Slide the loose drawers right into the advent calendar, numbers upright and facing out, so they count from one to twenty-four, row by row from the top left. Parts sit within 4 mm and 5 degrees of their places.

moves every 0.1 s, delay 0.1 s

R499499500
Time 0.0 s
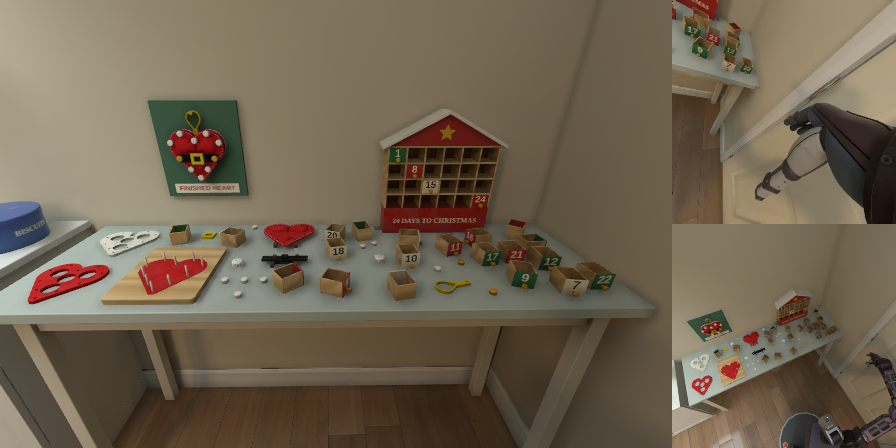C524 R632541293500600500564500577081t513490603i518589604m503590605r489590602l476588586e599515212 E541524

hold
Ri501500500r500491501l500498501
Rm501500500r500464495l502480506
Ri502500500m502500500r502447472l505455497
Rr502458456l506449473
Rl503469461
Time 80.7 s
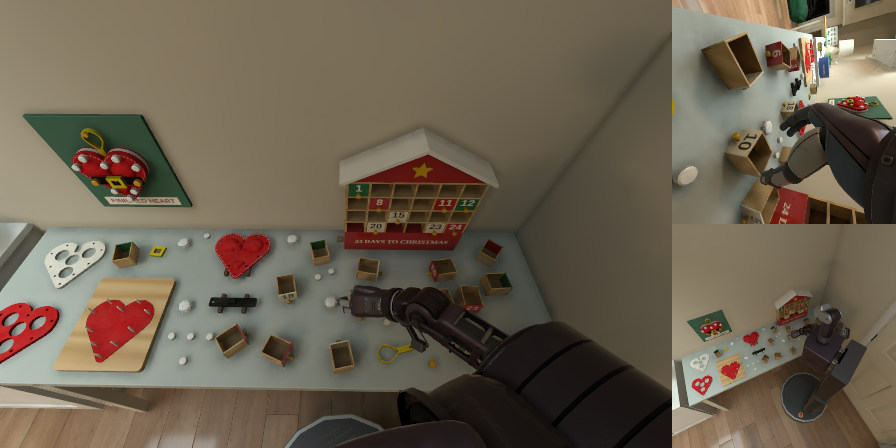C552 R515665327495582557400500491060t513503605i520575605m505575605r491534555l482533550e584609260 E474552

R500522500t500504500i500496500m500496500
R500517500i499497500m500497500e498502505
R499511500500501500500i500497500m500497500e499501505
R499506500t500505500i500496500m500497500e500500503
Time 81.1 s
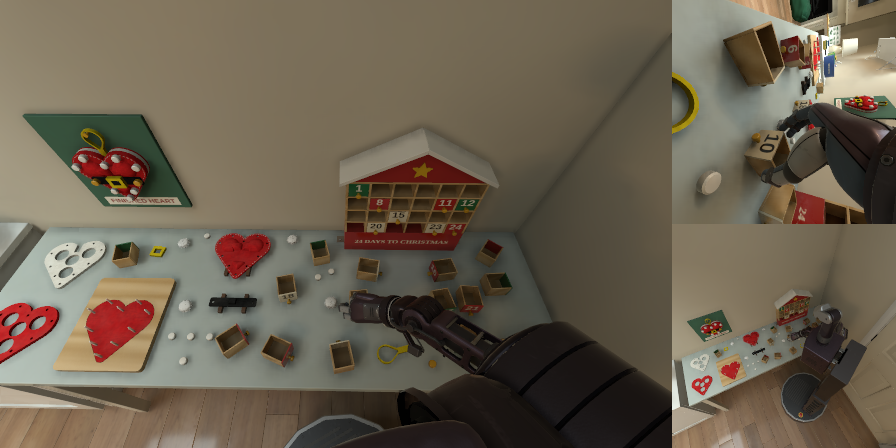C552 R515674327495582557400500491054t513506605i520573605m505573605r491534555l482533550e582611262 E474552

Rt500499500i500499500m501500500
Rt500499500
Rt500503500i500495500m500495500
Rt500504500m500495500
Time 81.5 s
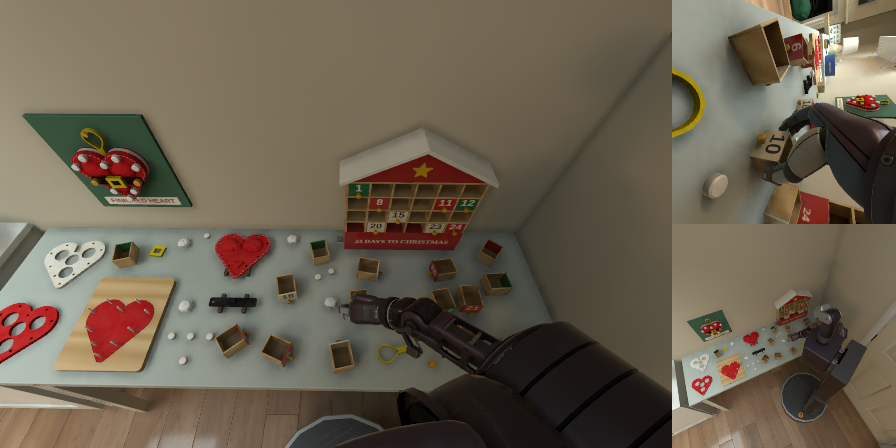C552 R515675327496582557400500492052t513507605i520571605m506572605r491534555l482533550e582611262 E474552

Ri500495500m500495500
Rt500504500i500496500m500495500
Rt500506500i500497500m500498500
Rt501513498i499495499m500496499r500500498l501500498
Rt501519497i499492499m499493498
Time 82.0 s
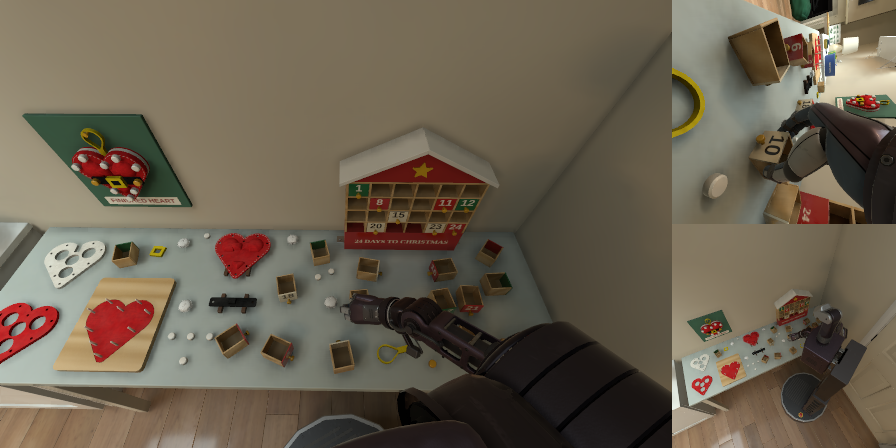C552 R515675327496582557400500492043t513510605i520565605m506566605r491534555l482533550e582611262 E474552

Rr500500497
Rt501518497i499489499m500490498l501500498
Rr500500498
Rr500500498l501500498
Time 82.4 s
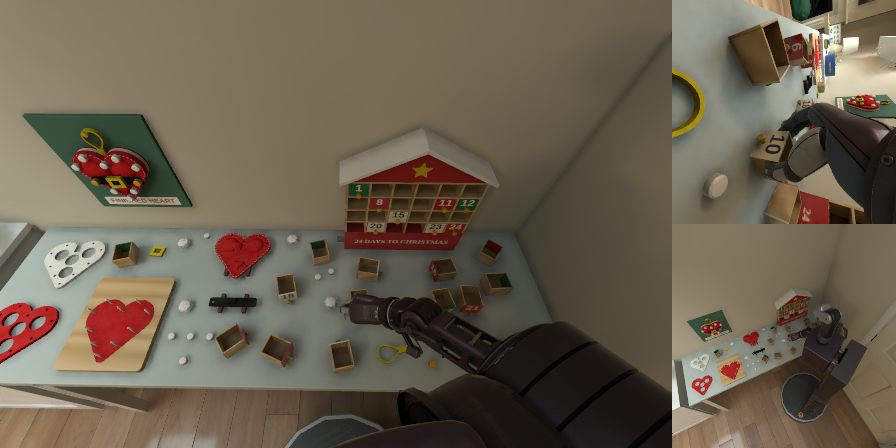C552 R515675327496582557400500492041t513512605i520565606m506565605r492533552l483533547e582611262 E474552

hold
R500494499t501519496r500500498l500500498
R501484499
R507474500r500500498l500500498
R518467500500501500500
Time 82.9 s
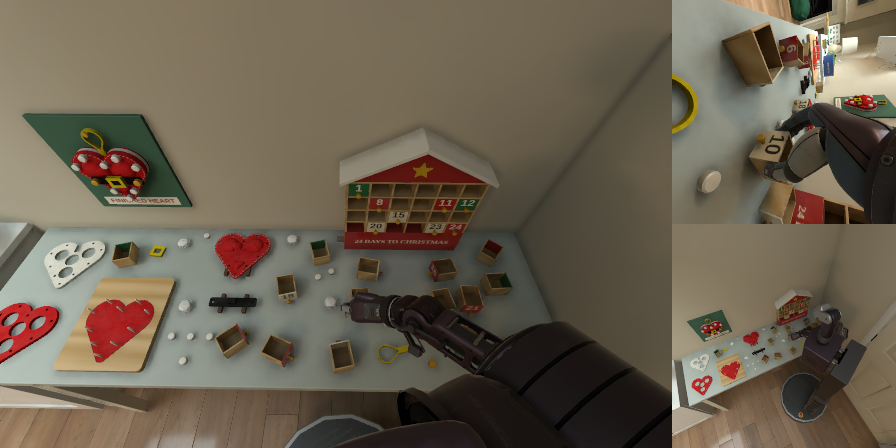C552 R516671327496582557400500492041t513512604i520565606m506565605r492533550l482533545e582610261 E474552

R531467502500502500500e531470500
R543471505500503500500e538458506
R546472512500503500500t501519497r500501499l500501500
R543468520500503500500
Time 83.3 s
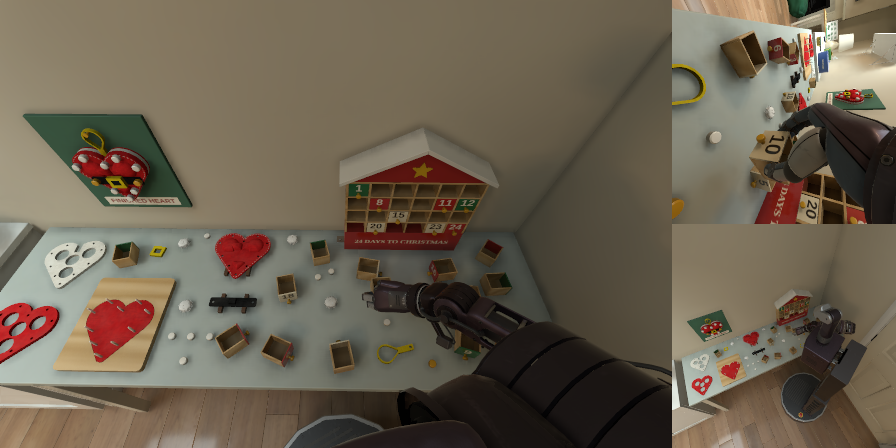C552 R530659328497582557400500495041t513512604i520565606m506565605r492533549l482533544e594600261 E474552

R537463526500503500500
R531460529e522444529
R526460532500502499500e514456523
R522460535500502499500e506475513
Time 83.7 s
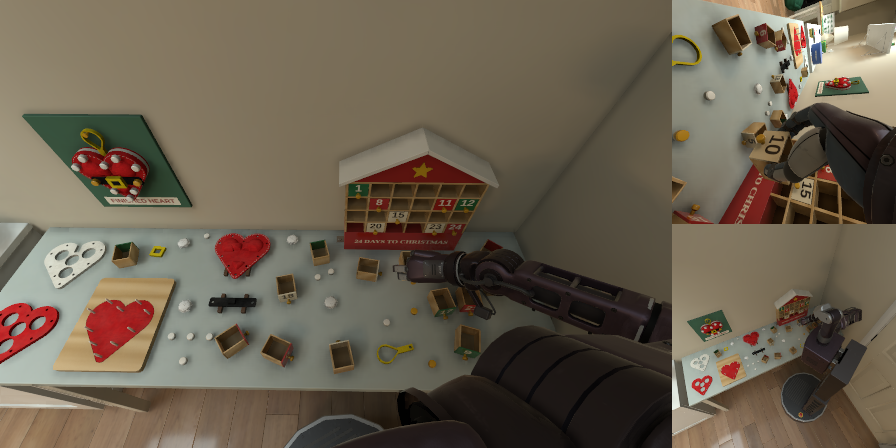C552 R544644339499582557400500498041t513511604i520565606m506565605r492534548l482534544e605578270 E474552

R518465537500502500500
R513474537
R507486534
R503493527
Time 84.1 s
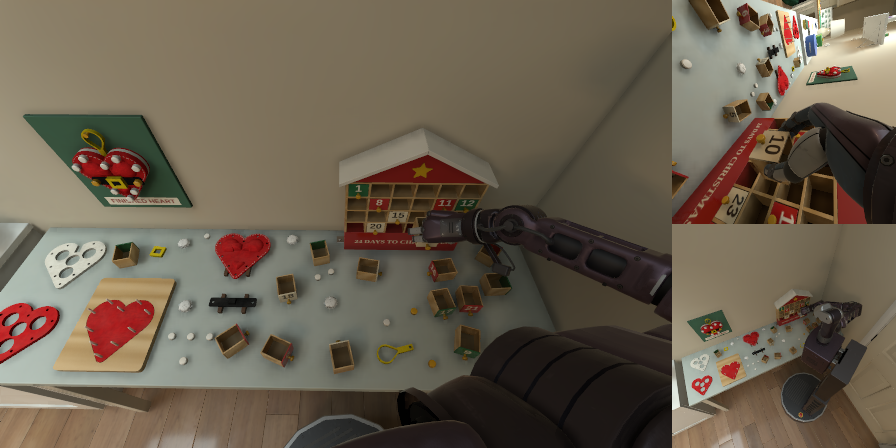C552 R551632353500582557400500500041t513511604i520565606m506565605r492534548l482534544e606571277 E474552

R501497518
R500499509
R499500504
hold
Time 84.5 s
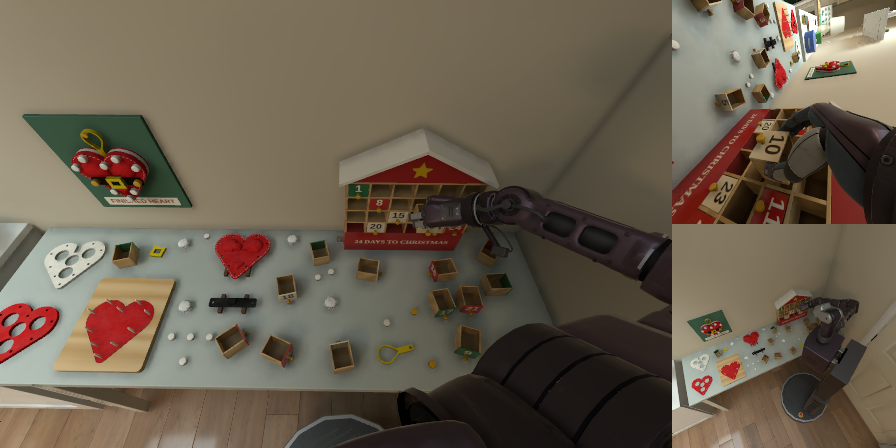C552 R552631360500582557400500500041t513511604i520565606m506565605r492534548l482534544e604570283 E474552

hold
hold
R499500500501501500500
R498499503
R498499505500502501500
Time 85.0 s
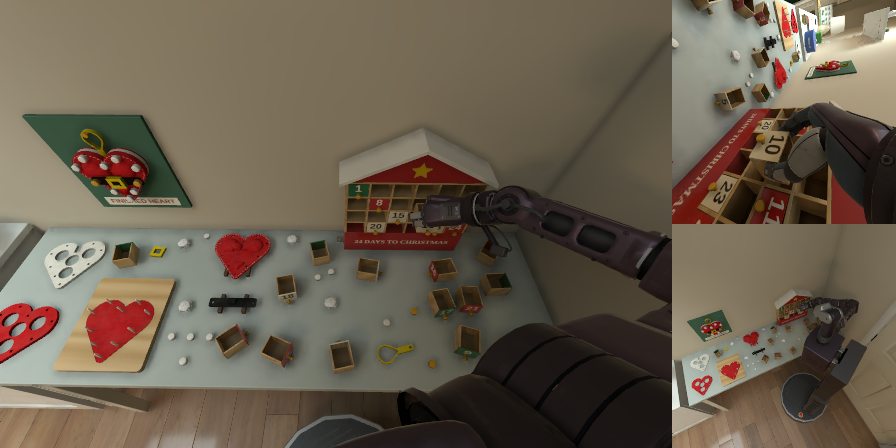C552 R552631360500582557400500500041t513511604i520565606m506565605r492534548l482534544e604570283 E474552

R499499506
R499500505
R499500505
R499499505
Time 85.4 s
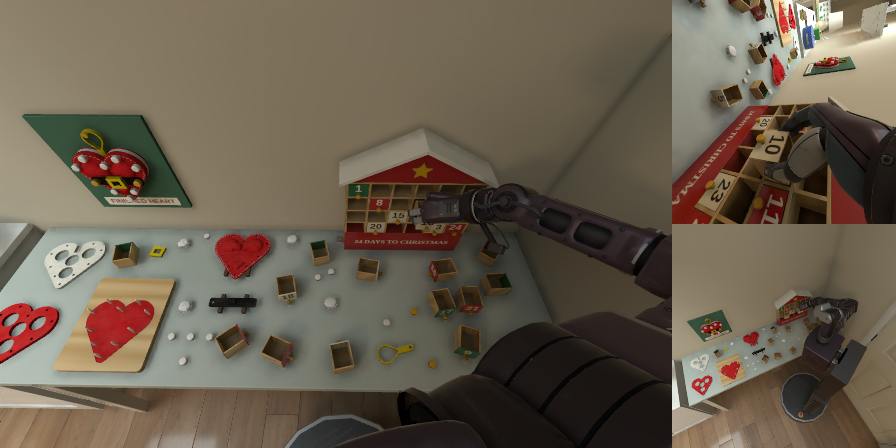C552 R552631363500582557400499502041t513511604i520565606m506565605r492534548l482534544e604570285 E474552

R499499505
R499499505
R499499505
R499500505
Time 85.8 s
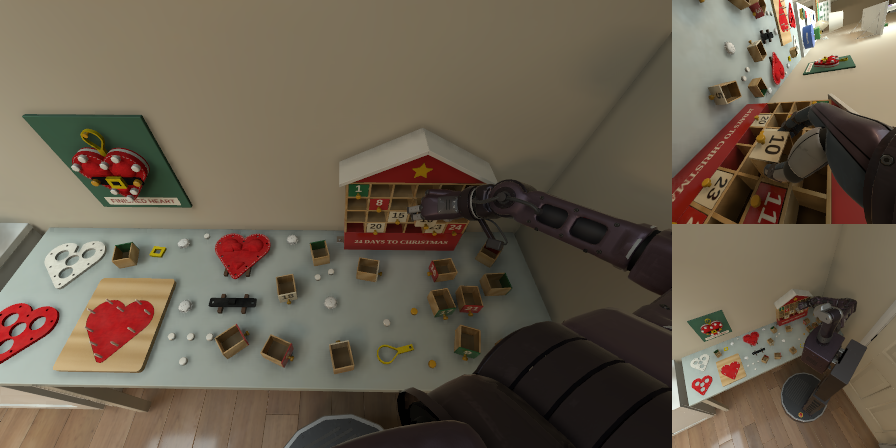C552 R552631365500582557400499502041t513511604i520565606m506565605r492534548l482534544e603570286 E474552

R499500505
R499500505
R499499505
R499499505
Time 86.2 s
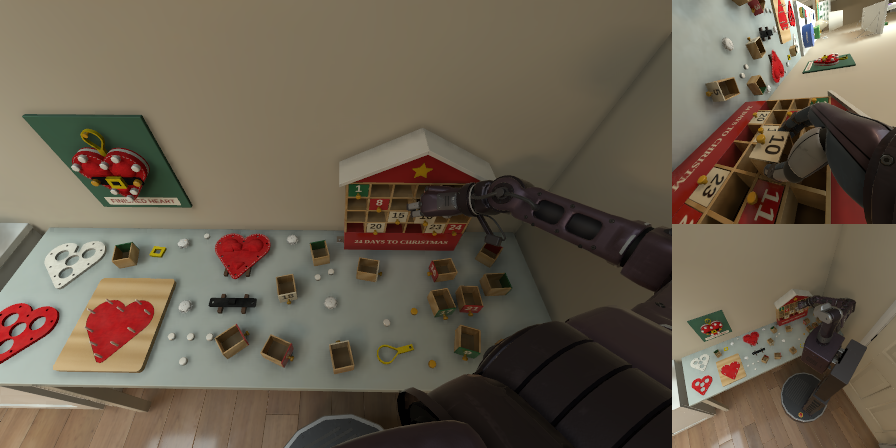C552 R552631367500582557400499502041t513511604i520565606m506565605r492534548l482534544e602571288 E474552

R499499505
R499500505
R499500505
R498499505
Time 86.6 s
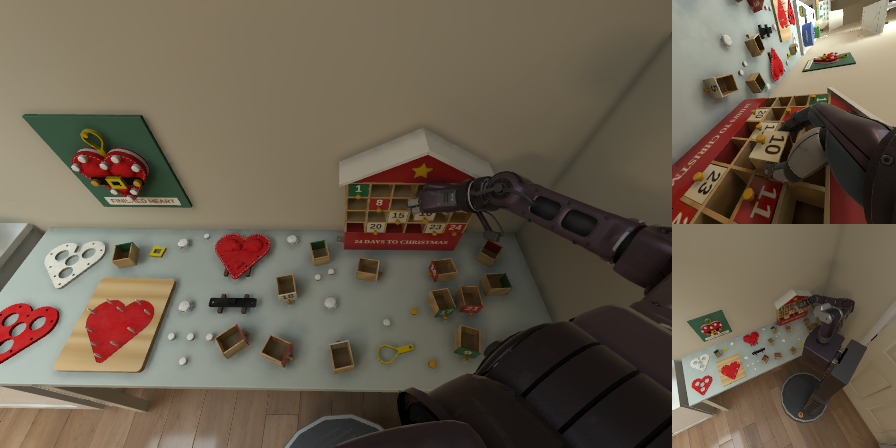C552 R552631369500582557400499502041t513512604i520565606m506565605r492534548l482534544e601572289 E474552

R499499503
hold
hold
hold
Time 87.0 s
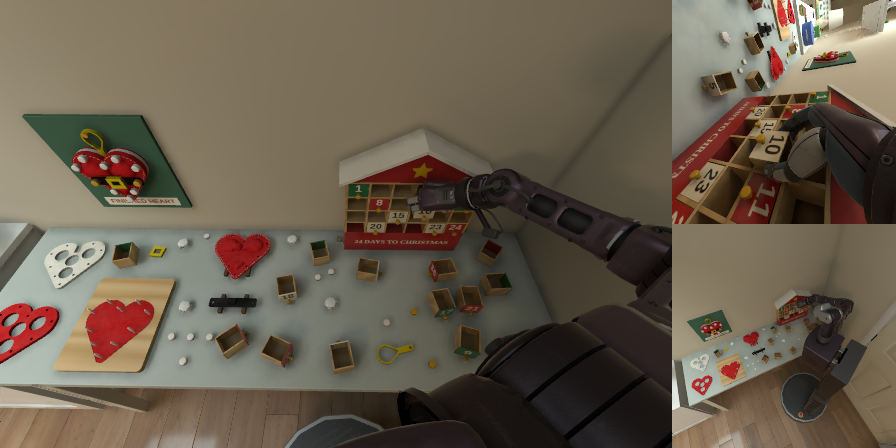C552 R552631371500582557400499502041t513512604i520565606m506565605r492534548l482534544e600573290 E474552

Rt501514498i500493499m499493498r500501499
R499500499t500504500i500498500m500498500r500501500
Rt500499500i500501500m500501500r500499500
R499500498t500497500i500504500m500503500r500499500
R499499496t500495500i500506500m500506500r500500501
R499499493t500491500i500510500m500510500r500500502l500500502
R499500488502500500500t500494500i500507500m500507500r500501504l500499503
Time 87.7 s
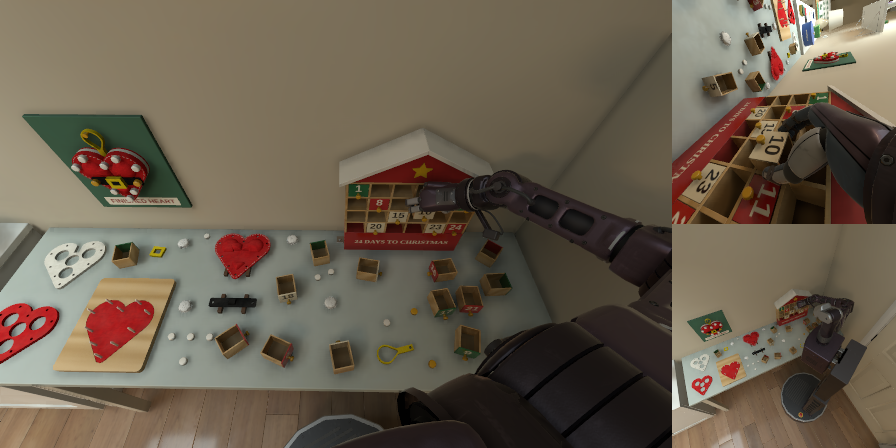C552 R552631370500582557400499502051t513507605i520570606m506570606r492534549l482534544e600573289 E474552

R498500483504500500500t500498500r500500503
R499501481507500499500l500499504
R501501482510500499500r500500502
R506501488512500499500l500501502
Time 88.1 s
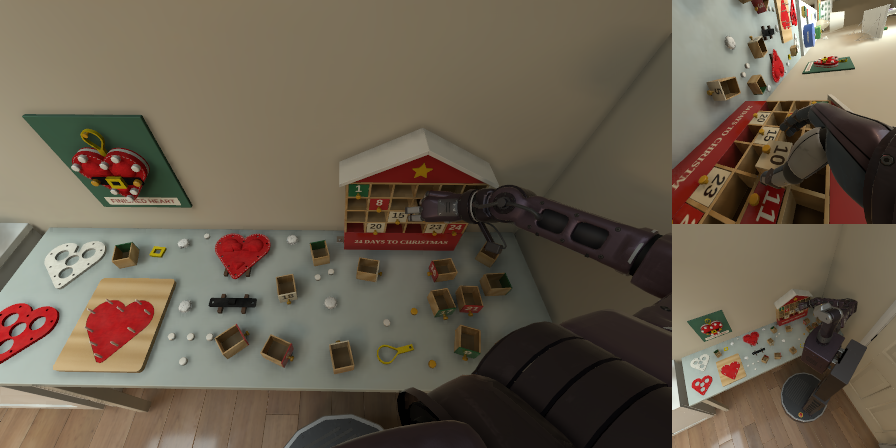C552 R552631364501578563400499502060t512503605i520576606m506576605r492534552l482532548e603570285 E474552

R512501493512499499500r500500502l500500501
R515501498511499499500
R515501501510500500500r500500502
R509500506507500500500
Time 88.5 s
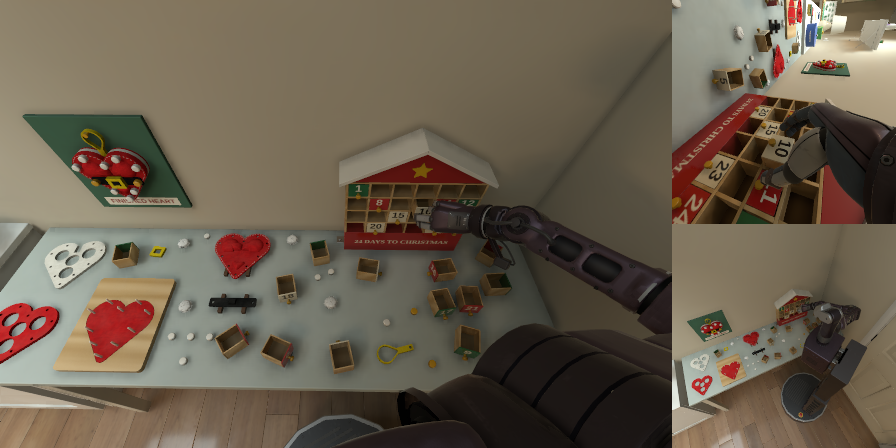C552 R557631362501567574400500501060t512503605i520576606m506576605r492534554l482532550e604578274 E474552

R504501511504500500500
R500500515
R499500516
R499499515
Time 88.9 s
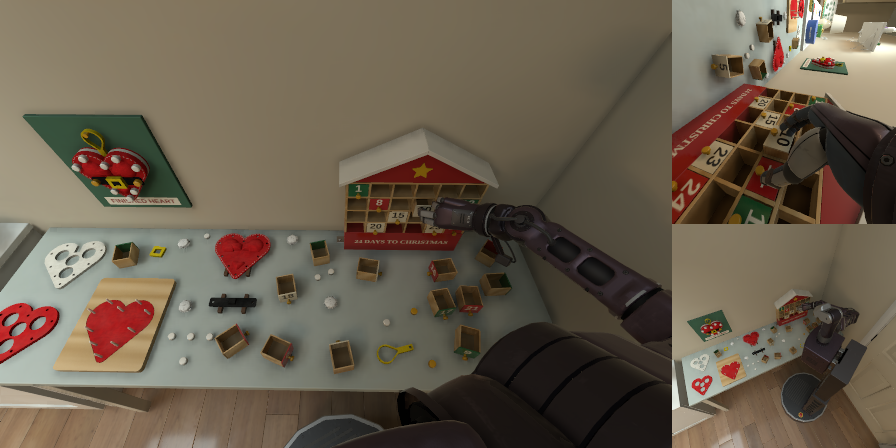C552 R559631367501563578400499501060t512503605i520576606m506576605r492534555l482532550e602584273 E474552

R499499512
R499499509
R499499505
R498500502
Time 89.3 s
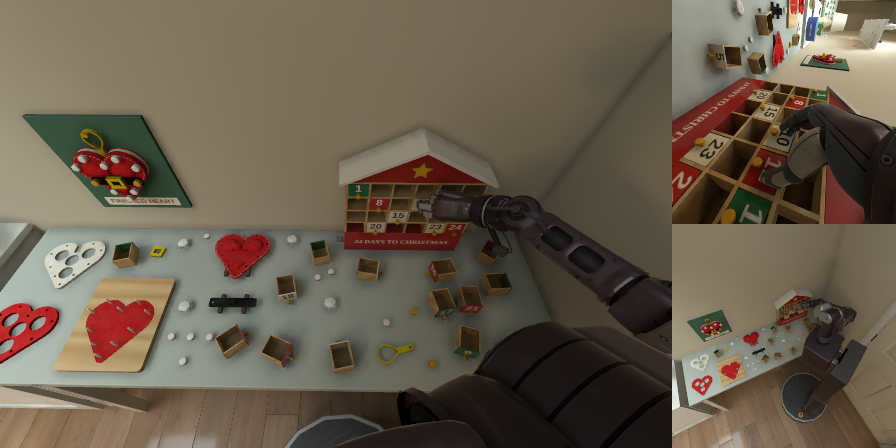C552 R559631371501563578400500501060t512503605i520576606m506575605r492534555l482532550e600584277 E474552

Rm499501500
hold
hold
R500500490
R501502477
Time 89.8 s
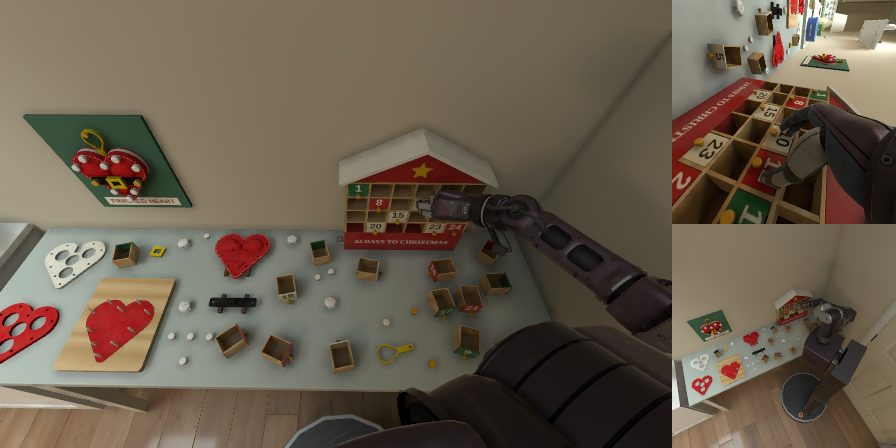C552 R559631372500563578400500501060t512503605i520576606m506574605r492534555l482532550e600585278 E474552

R504506462499502500500
R508510454499504500500
R513516449498505500500
R517521448498506500500
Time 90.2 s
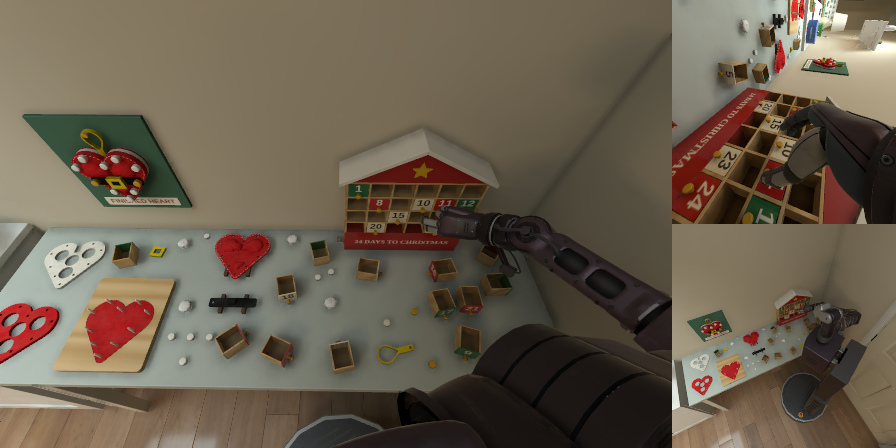C552 R561633359502564577400499504060t512503605i520576606m505576605r492534555l482532550e604583266 E474552

R517524448497507500500
R516525448497507500500
R514525447497508500500
R511525447497508500500
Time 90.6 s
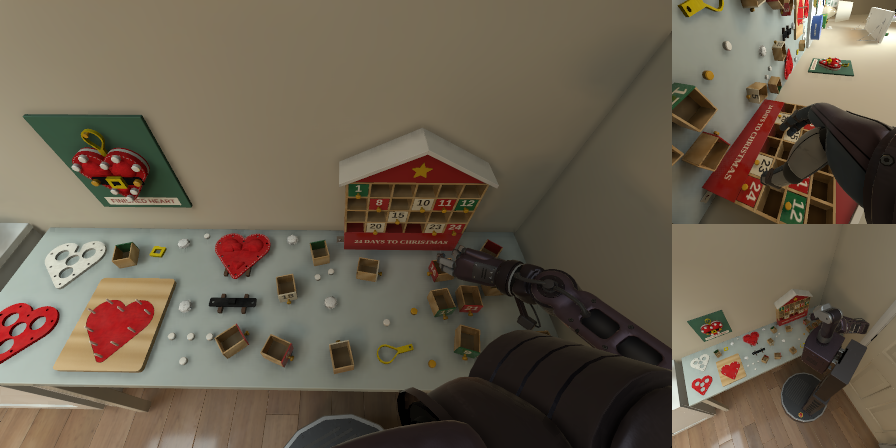C552 R569643338509566574401500513060t512503605i520576606m505576605r492534555l482532550e602585245 E474552

R508525446497508500500
R506525447497507500500
R504525454497506501500
R502524463498505500500
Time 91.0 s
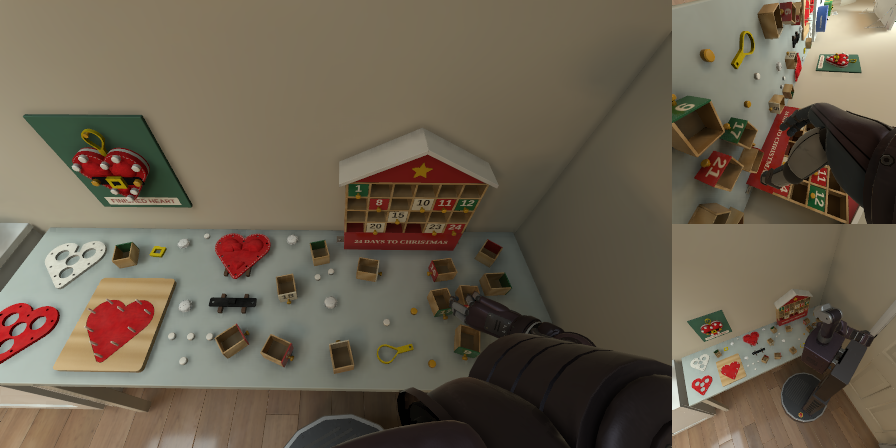C552 R574653316517569571403500523060t512503605i520576606m505576605r492534555l482532550e593588224 E474552

R501522476498503500500
R500520487
R500515495
R499509498500500500500
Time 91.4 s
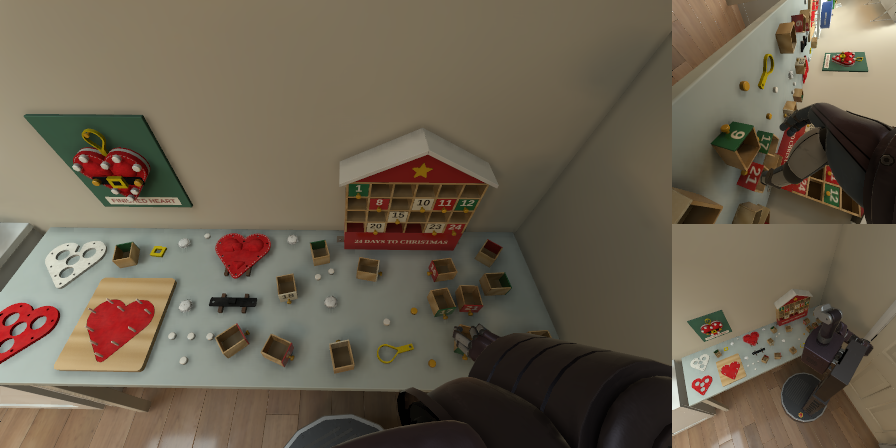C552 R575662305520570568404500528060t512503605i520576606m505576605r492534555l482532550e584593216 E474552

hold
hold
R499500501
hold
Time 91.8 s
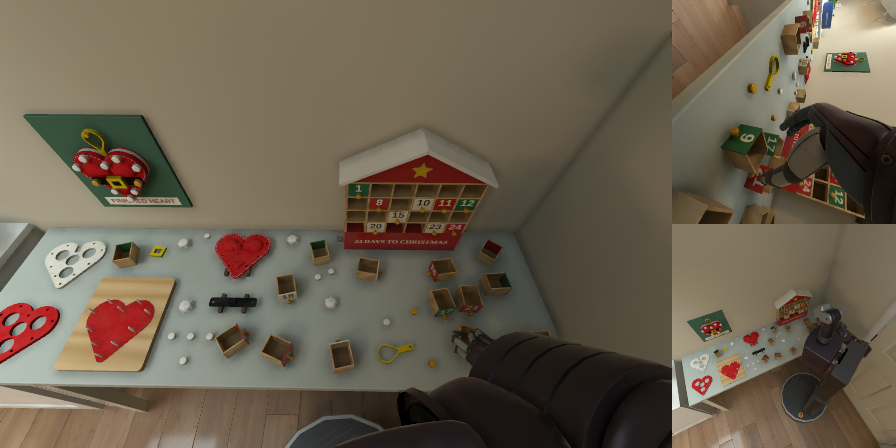C552 R575664304520570568404500528060t512503605i520576606m505576605r492534555l482532550e582595215 E474552

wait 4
R499499501
hold
hold
hold
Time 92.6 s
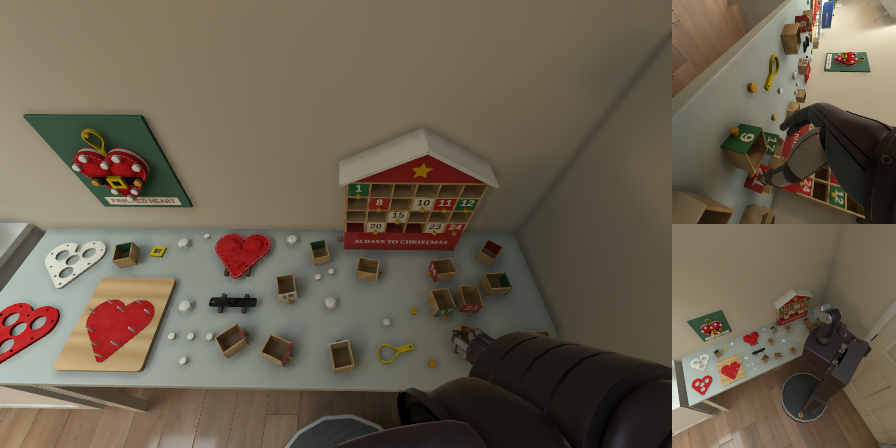C552 R575664304520570568404500528060t512503605i520576606m505576605r492534555l482532550e583594216 E474552

R499510501
R499520501
R498524501
R498522501t500504500i500497500m500496500
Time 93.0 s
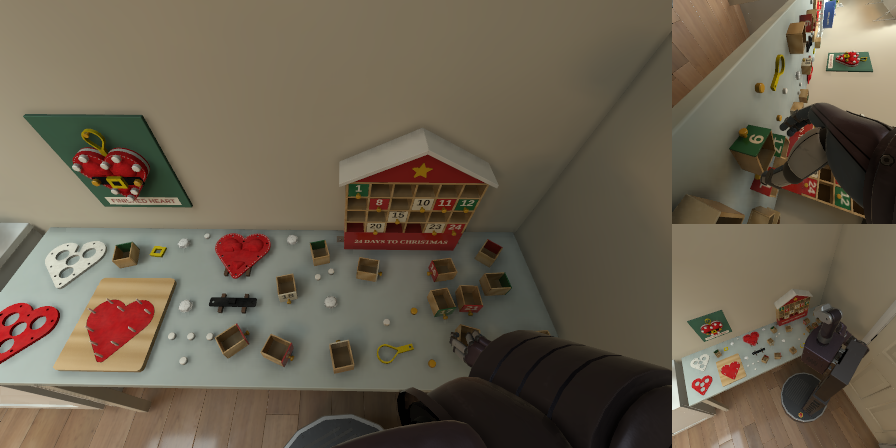C552 R575669304520570568404500528060t512503605i520576606m505576605r492534555l482532550e581597217 E474552

R499517500
R500511500i500497500
R500505500t500504500i500499500m500498500
Rt500501500i500499500m500499500
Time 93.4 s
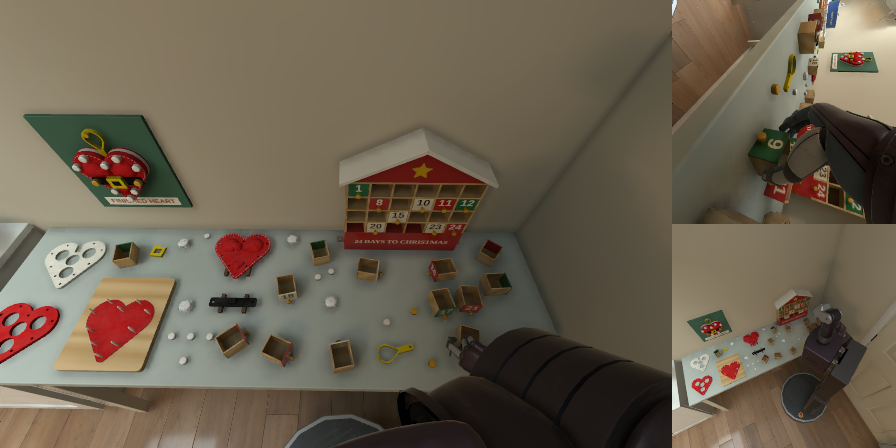C552 R575675304520570568404500528053t513507605i520573606m505572605r492534555l482532550e577602219 E474552

Rt500506500i500498500m500497500r500500499
Rt500504500i500496500m500495500r499500500
Rt500504500i500495500m500495500
Rt500504500m500495500
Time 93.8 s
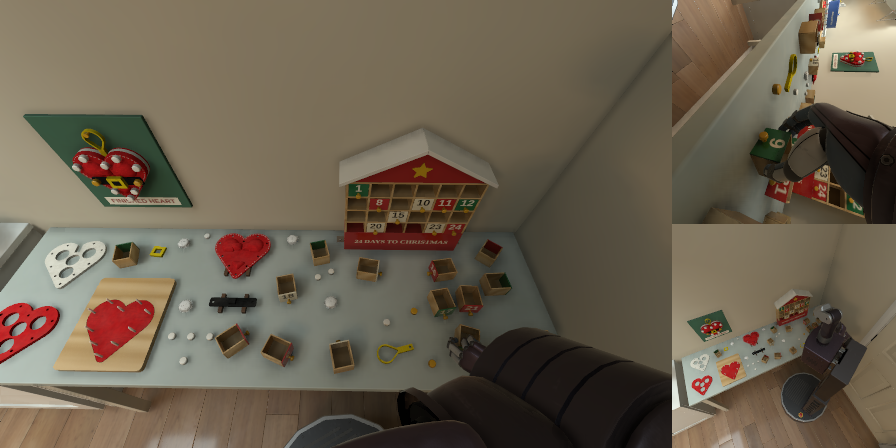C552 R575676304520570568404500528045t513511605i520570606m505568605r492534555l482532550e577603219 E474552

Rt500499500i500495500m500501500
Rt500502500i500499500m500499500
Rt500510499i499497499m500495499r500500499l501501499
Rt501518497i499494499m500491498r500500497l501501498
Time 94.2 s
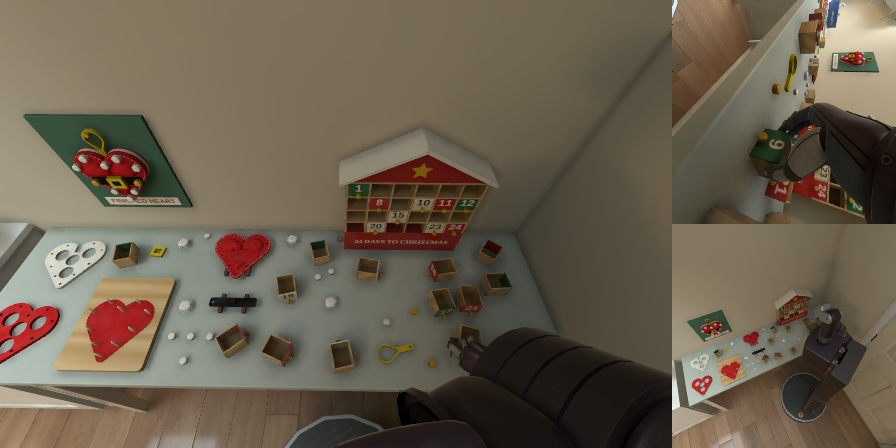C552 R575676304520570568404500528044t513511605i520567606m505567605r491534555l482532550e577603219 E474552

Rt501519497i499492499m500491498
Rt501519497i499490499m500489498l501500498
Rr500500498l501500498
Rt501518496r500500498
Rt501519496r500500498l500500498
hold
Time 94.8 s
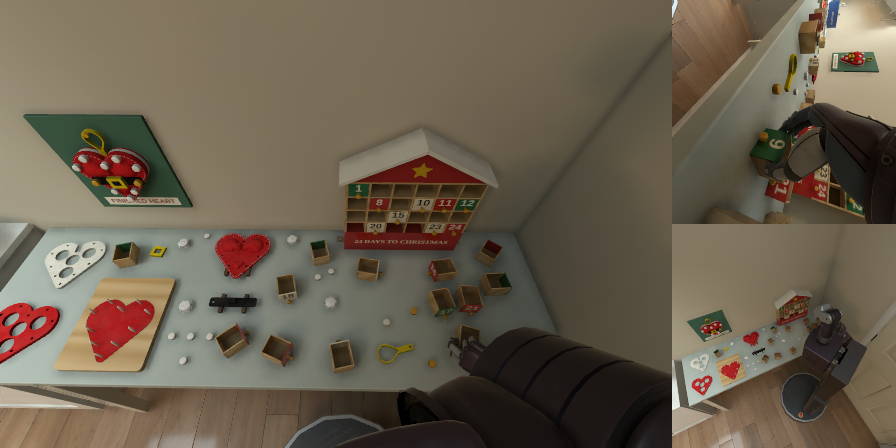C552 R575676304520570568404500528041t513513605i520566605m505566606r491534551l483533546e577603219 E474552

Rr500500498l500500498
R498494501e501498498
R496484502e507491495
R490475504500499500500m500490497r500501498l500501499e512485493
R479468509502497499500e515483495
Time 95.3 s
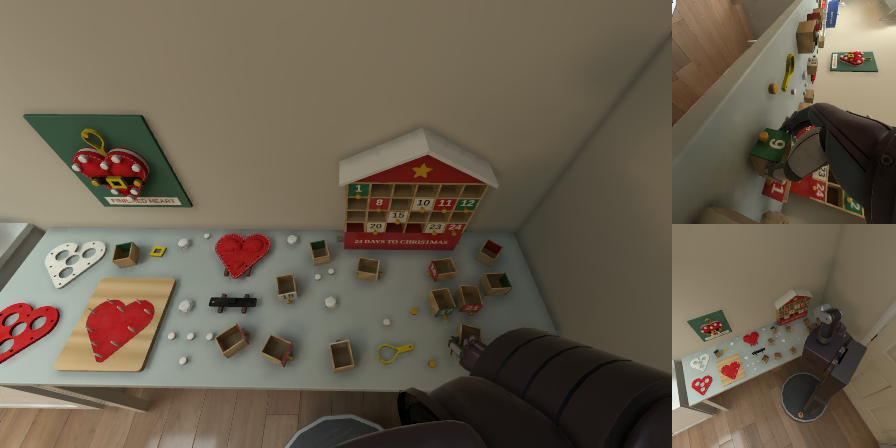C552 R575673305520570568404500528041t513513605i520566605m505566606r491534549l482533544e578601218 E474552

R467469515504495499500
R456475521505494499500
R455482522504494500500
R462485522504494500500e511503521
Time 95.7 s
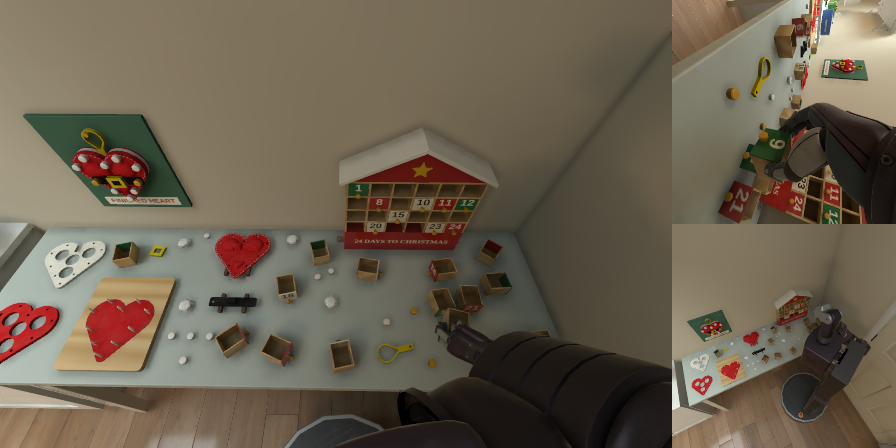C552 R563661310517567572403500523041t513513605i520566605m505566605r492535548l482534543e585595219 E474552

R470487521503495500500e499512514
R476487520501496500500
R476483524500495501500
R475476533499494500500
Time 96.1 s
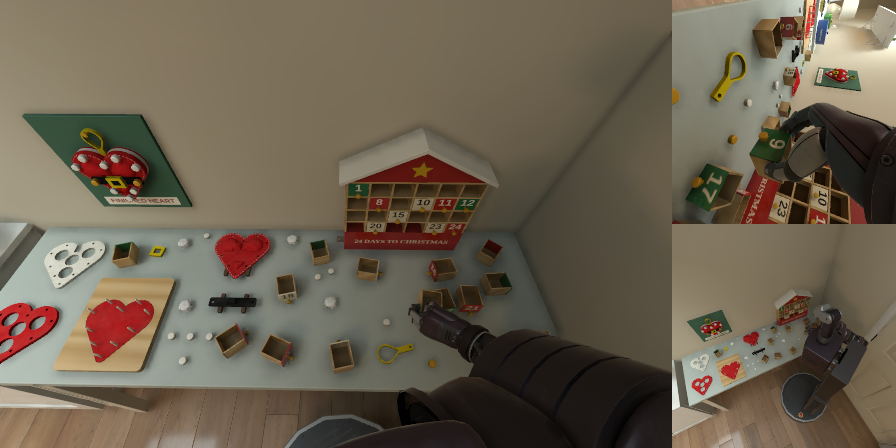C552 R550656318512564576401499516041t513513605i520566605m505566605r492535548l482534543e586598226 E474552

R476470541498493500500
R481466545497494500500
R486464546496494500500e513504557
R491464547495495500500e518495563
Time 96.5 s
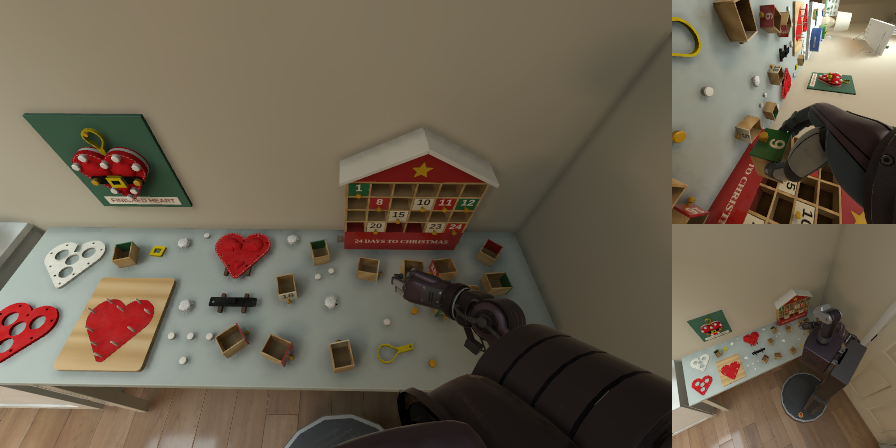C552 R541644333505566575400499507041t513513605i520566605m505566605r492535548l482534543e584607239 E474552

R495468547496496499500e515491561
R497477543497497500500
R497486536
R498492528
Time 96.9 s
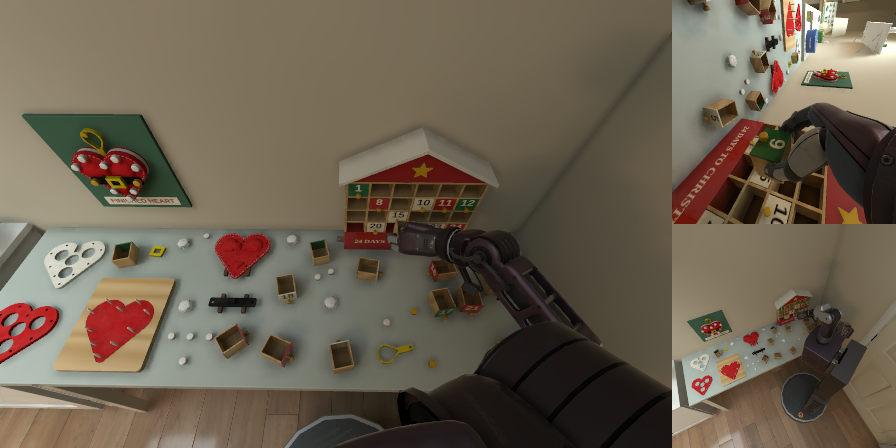C552 R539633351501571571400500501041t513513605i520566605m505566605r492535548l482534543e589605262 E474552

R499496519
R499499511
R499500505
hold
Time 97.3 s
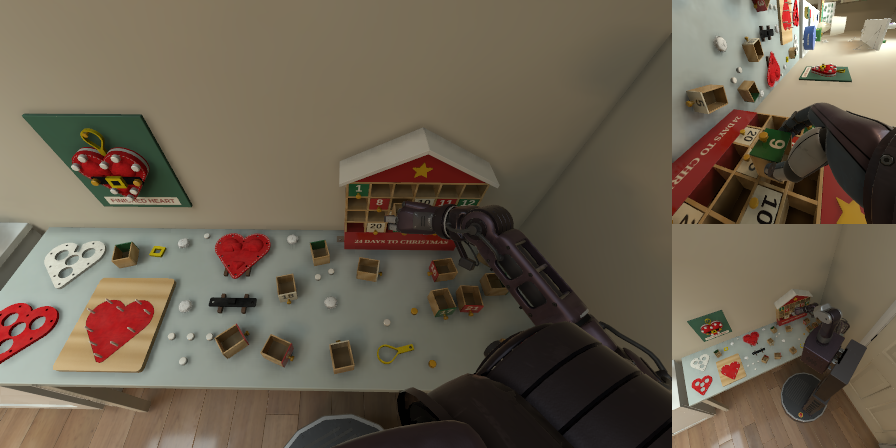C552 R539630360501571571400500501041t513513605i520566605m505566605r492535548l482534543e588604271 E474552

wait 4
R499500499
hold
hold
hold
R499500501500499499500
